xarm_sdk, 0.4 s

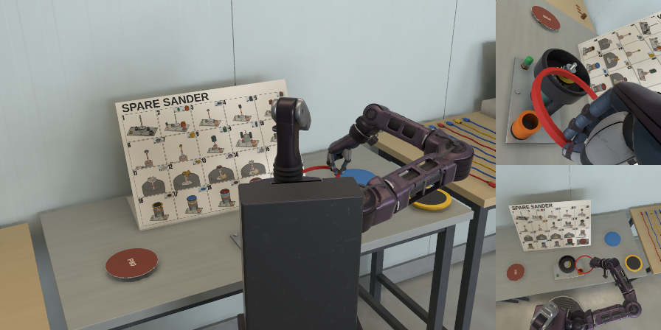R 426 -205 213, 1 3 -100, 27 96 3, 0, tips 12 32 104, 19 44 106, 6 45 105, -9 36 47, -18 35 43. Base. Camera -1098 161 952, 91 -6 -42, -8 -100 -4
arm.set_servo_cartesian([426.3, -205.5, 213.2, 178.1, -0.1, 164.3])
arm.set_gripper_position(4)
arm.move_thumb(12.2, 31.6, 104.0)
arm.move_index(19.4, 44.4, 105.6)
arm.move_middle(5.7, 44.8, 105.1)
arm.move_ring(-8.6, 35.6, 46.8)
arm.move_little(-18.2, 34.9, 43.1)
base.move(0.0, 0.0, 0.0)

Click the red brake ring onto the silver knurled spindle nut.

arm.set_servo_cartesian([426.1, -143.5, 224.9, 176.6, 0.2, 167.1])
arm.set_gripper_position(0)
arm.move_thumb(13.7, 45.9, 98.9)
arm.move_index(17.6, 35.4, 101.5)
arm.move_middle(4.8, 37.5, 101.4)
arm.move_ring(-8.8, 34.9, 47.0)
arm.move_little(-17.9, 34.9, 43.2)
base.move(-0.1, -0.2, 0.0)
